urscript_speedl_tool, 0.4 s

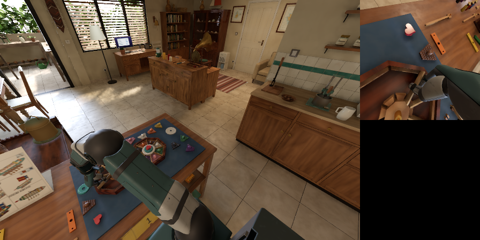R -445 744 400, 27 80 53, -52 59 -62, 0, tips 38 50 119, 21 47 121, 5 40 64. Base. Camera 1650, 0 61 79, 100 0 0

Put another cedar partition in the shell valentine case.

speedl(in_tool([0.000, 0.008, 0.005, 0.00, 0.00, 0.00]), a=5)
rq_move(255)
set_thumb([0.000, 0.000, 0.000])
set_index([0.000, 0.000, 0.000])
set_middle([0.000, 0.000, 0.000])
set_base([0.000, 0.000, 0.000])
